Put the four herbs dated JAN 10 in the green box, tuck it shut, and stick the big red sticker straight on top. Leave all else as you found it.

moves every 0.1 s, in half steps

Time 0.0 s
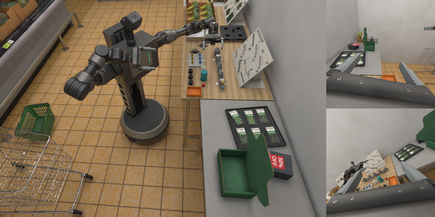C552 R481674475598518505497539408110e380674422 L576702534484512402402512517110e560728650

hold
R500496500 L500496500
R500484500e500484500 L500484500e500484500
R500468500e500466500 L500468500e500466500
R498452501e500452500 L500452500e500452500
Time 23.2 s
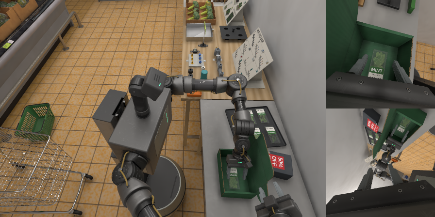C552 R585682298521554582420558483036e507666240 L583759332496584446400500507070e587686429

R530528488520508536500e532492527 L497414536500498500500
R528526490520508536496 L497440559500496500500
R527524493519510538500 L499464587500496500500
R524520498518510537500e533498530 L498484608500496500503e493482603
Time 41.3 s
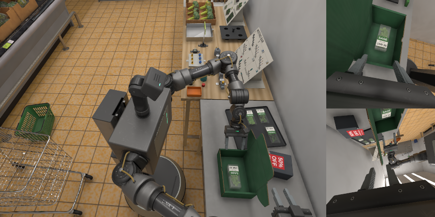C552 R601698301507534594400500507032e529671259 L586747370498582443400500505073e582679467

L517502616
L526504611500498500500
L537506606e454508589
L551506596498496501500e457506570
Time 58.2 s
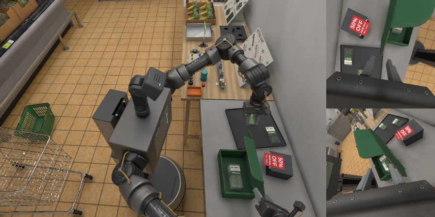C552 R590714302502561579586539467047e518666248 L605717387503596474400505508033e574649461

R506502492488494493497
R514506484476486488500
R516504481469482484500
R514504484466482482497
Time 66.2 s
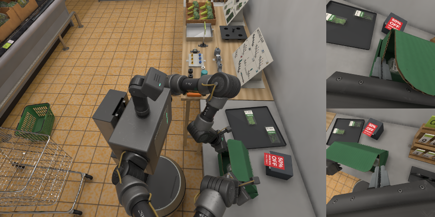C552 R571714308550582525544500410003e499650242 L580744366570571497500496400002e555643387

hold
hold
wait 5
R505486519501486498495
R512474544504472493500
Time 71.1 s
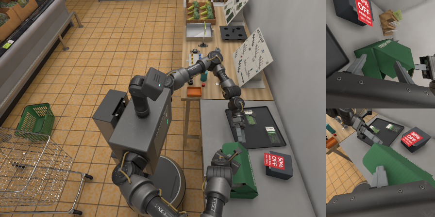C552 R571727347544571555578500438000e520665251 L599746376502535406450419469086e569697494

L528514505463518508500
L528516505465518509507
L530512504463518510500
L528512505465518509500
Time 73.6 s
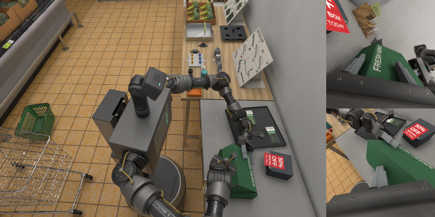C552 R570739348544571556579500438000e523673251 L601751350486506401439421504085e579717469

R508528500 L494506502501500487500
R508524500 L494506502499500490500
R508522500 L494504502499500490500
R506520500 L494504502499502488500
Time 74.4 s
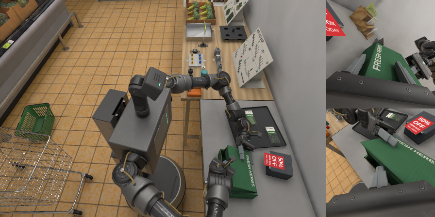C552 R570747348543571556579500438000e525680251 L600752350488507401426433504083e579716469

R492522500 L492508500500502484500
R494522500 L494508500500500484500
R496518499 L494508502500500485497
R494502493 L494508502500502485500
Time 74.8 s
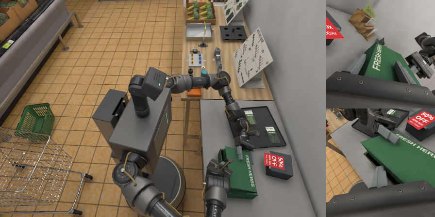C552 R568751348543571556579500438000e525684250 L599753350489508401419441504082e579716469

R490484486 L494508500500502485500
R488464478 L494510502500502484500
R487456476502504499510e474458482 L492516502501502479497
R490460480507514504506 L494514502500502475500
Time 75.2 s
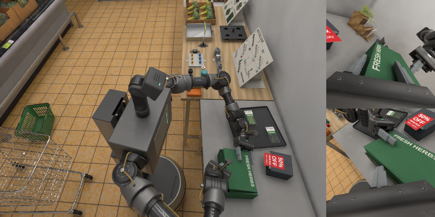C552 R565746345544571556578500437000e521680247 L599753350489508401413451505077e579716469

R492468486515524510507 L494514502500500475500
R497472488520532513500 L494512502500500475500
R497470488523534515507 L494512502501500473497
R497470488523534515500 L496512501501500473500
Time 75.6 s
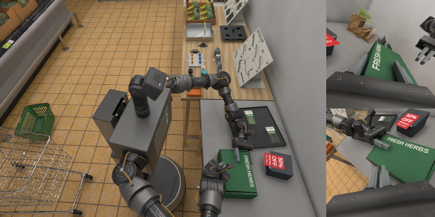C552 R564740342549568555564515425008e517676245 L598755350491509401406466506074e579716469

R499474490521534515500 L499512502500500475500
R504478493521534515500 L499510502500502484500
R509480495521534515504 L499506502500502494510
R515482496523534515500 L502502501503500512500
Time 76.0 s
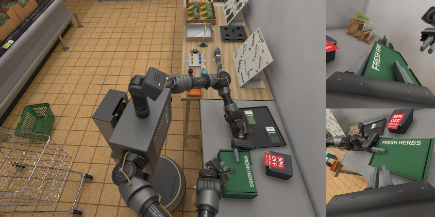C552 R565736340555565553543532416012e516673244 L598756350492509401403477506073e579716469

R522484496522534513500e505482509 L506496507503500528515
R527488499522534513500 L510490530504500530500
R530490502521534515504 L512488559503500526500
R535492505521534515500 L512490590501500518500e480478563
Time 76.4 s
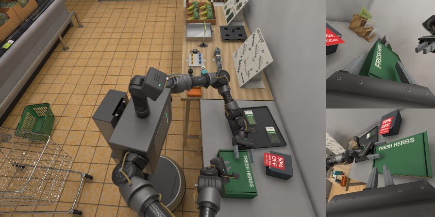C552 R570733340560563549519548414016e518670246 L599755355490509401409460505088e578715473

R539494506521534515500 L509492603501500512494e474474571
R541496506523534515500 L508488597509500504500
R541496506522534513504 L506480577518502497478
R540496504522534513500 L502474555526502489500
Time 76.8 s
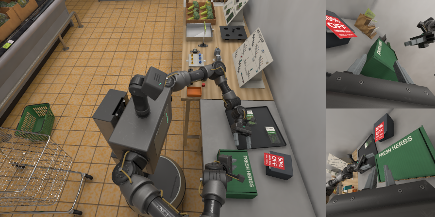C552 R577732341564563544494561421020e522668251 L601752373490514402411455503070e573707487

R540496504520534513500 L500470539531502483482
R539496506521534515500 L496468530536502480500
R541496507521534515504 L494470524538504479486
R544500509523534515500 L491474519538504479500
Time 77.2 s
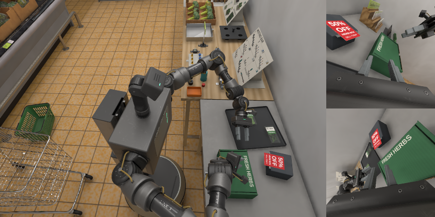C552 R586731342568564537471570435024e527666258 L600746380492537408406467495039e571692492

R544504509522534513500e525492539 L489478511537502482487
R546508510522534513500 L485482504536502480500
R547508514520534513500 L481484499538502479487
R550512518521534515500 L481486497538502479500e509422462
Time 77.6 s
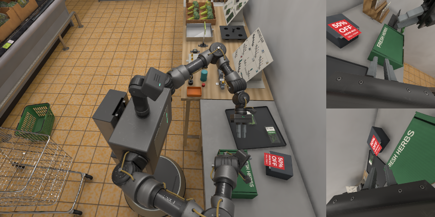C552 R595733345569565531451574454024e532666265 L597743382497559419402482490013e571679491

R553516519521534515500 L481486497538502481487
R553522521523534515500 L483488498537502482500
R556524522523534515500 L482486496535502482500
R557528526522534513500 L487490499524502487500
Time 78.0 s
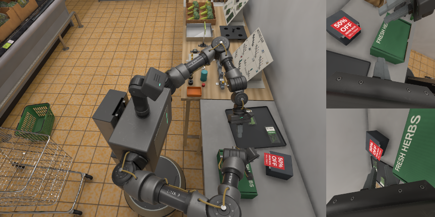C552 R605737349569568525435573479024e538670275 L594740381505577436401497488000e572664482

R554526525518532512500
R536520519513522509500
R517506510 L501500502500500500500
hold
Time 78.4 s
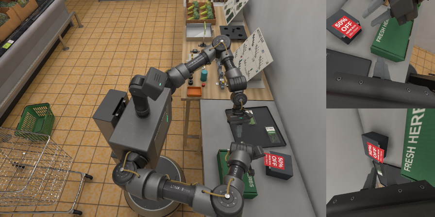C552 R613741353568570521429570496024e542674283 L594740382507580440401500488000e572662480

hold
L499500496
hold
hold
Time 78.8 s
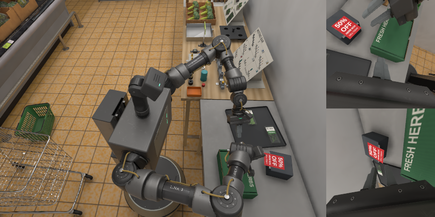C552 R613740352568570521429570496024e542674283 L593739381507580440401500489000e573662480

hold
L499500498
hold
hold
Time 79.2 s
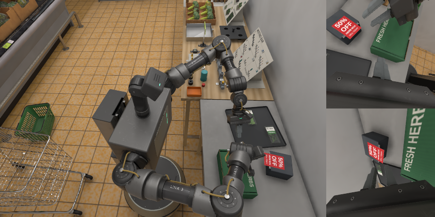C552 R613740352568570521429570496024e542674283 L593740381507580440401500489000e573662479

hold
R515508508505508503500
R531516514510518508500 L500500500
R541522520515522510500
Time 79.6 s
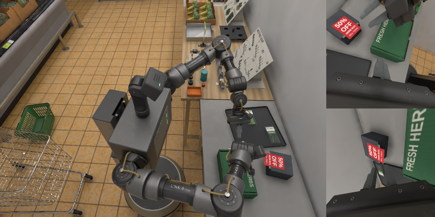C552 R616742354568571520427569502024e544675286 L593740381507580440401500488000e573662479

R541520520515524510500
R540520518515524508500
R536522519512522507500e513516548
R530540511507514504500
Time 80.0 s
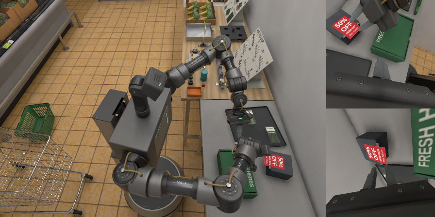C552 R624746357566574516425563520024e547680295 L594740381507580440401500488000e573662479

R521556503
R511566495
R505556497502500499500
R505534497
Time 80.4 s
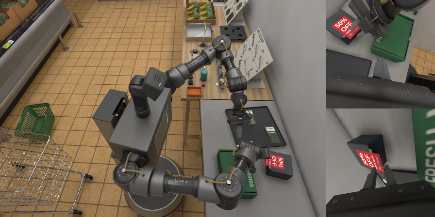C552 R627757358565574516425562523024e548688297 L594740381507580440401500488000e573662479

R511512495
R515498496
R515494496
R517484493
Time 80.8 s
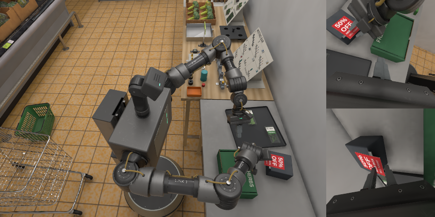C552 R629759357565574516425562523024e548689298 L593740381507580440401500488000e573662479

R517478493
R513480494
R509490495500500500475
R506502498
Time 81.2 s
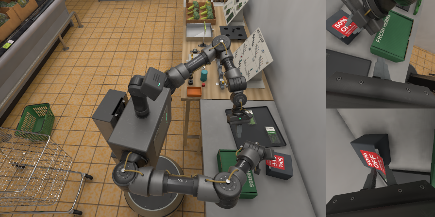C552 R631755356565574516424561523024e548687298 L593739381507580440401500488000e573662479

hold
hold
hold
hold
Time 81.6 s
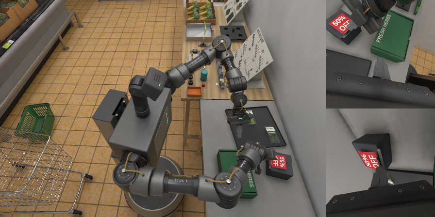C552 R632754356566573516425562523000e548687298 L593740381507580440401500489000e573662479

R496504501
R500484500
R504460499
R504432499e497452505
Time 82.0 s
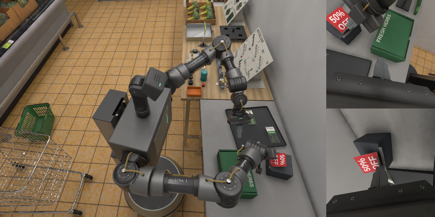C552 R633751356565574516425562523000e548685298 L594740381507580440401500488000e573662479

R496424499
R484420500
R470428498
R452444492500494500500
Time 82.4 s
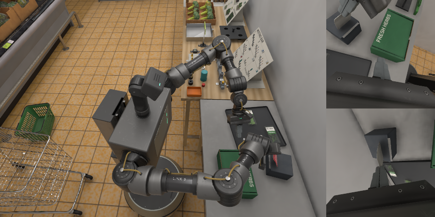C552 R630736356565574516425562523000e547675297 L593740381507580440401500489000e573662479

R434464485500490500500
R417480475500488500500e474472426
R405494470498486501500
R396500466498484501500
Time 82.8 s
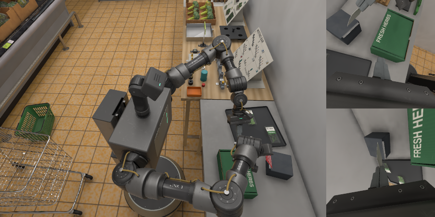C552 R615731352564574521424562517000e542669284 L594740381507580440401500489000e573662479

R394504468501484502500
R396504468501484502500
R396504468501484502500
R394502468501484502500e458490435
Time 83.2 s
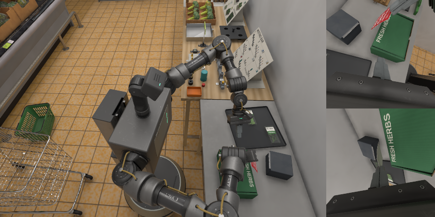C552 R595732345562574527422562509000e535669268 L594740381507580440401500489000e573662479

R400502469501486502500e457488441
R434502478
R471502491500496500500
hold
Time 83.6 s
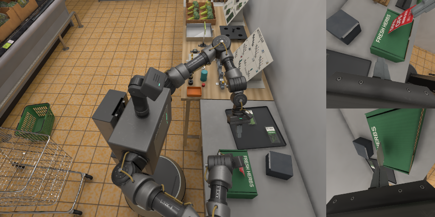C552 R581732341560574531422562504000e529667260 L593739381507580440401500489000e573662479

hold
hold
R498512501
R500524500501498502500
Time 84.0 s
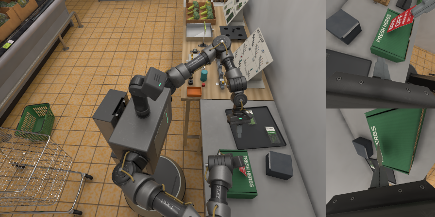C552 R581732341560574531422562504000e529668260 L593740381507580440401500488000e573662479

R500534500
R500532500 L500502494
R492526502 L496508455
R486522502 L491514413
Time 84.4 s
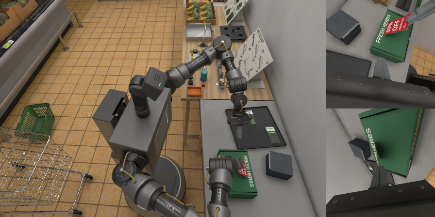C552 R581738341559574532421561503000e530673260 L593740379507580440401500488000e574662477

R479526499 L489518383e542498385
R478534496 L489518376500498500500e535498377
R477540498 L490516378
R478544502 L488520387500498500500
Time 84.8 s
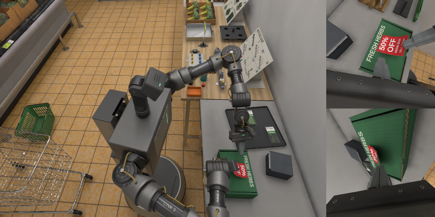C552 R577745341559574532421561503000e531677259 L592744355507580440401500488000e581662454

R483542505 L490538403
R488538503 L493556421
R494524500 L498554453
L499534482
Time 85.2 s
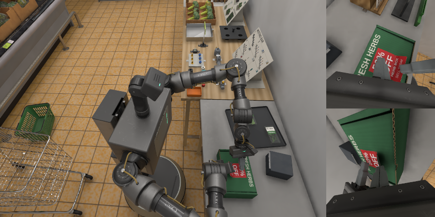C552 R574751341559574532421562504000e532683259 L590753339507580441401499488000e585669437

L500518500
R498506501 L501512502
L501514502
hold
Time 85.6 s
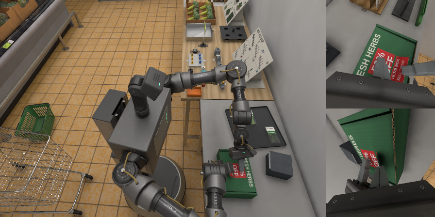C552 R574751341560573532422562504000e531684259 L590754339508579440401500487000e585670437

hold
R500506500499500504516 L501510502
R496504499 L501508502
R481496497
R464484489499498502522 L501506502
